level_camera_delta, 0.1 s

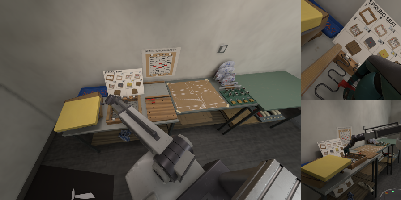R -326 779 600, 0 100 0, -13 0 99, 0, tips 15 40 121, 16 61 122, 7 32 71, -7 29 64, -17 31 57. Base. Camera 1683, 0 76 65, 100 0 0

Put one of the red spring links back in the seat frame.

R501503500500500500501t502516493i502486496m500500500r500500499l501500501 B500500500
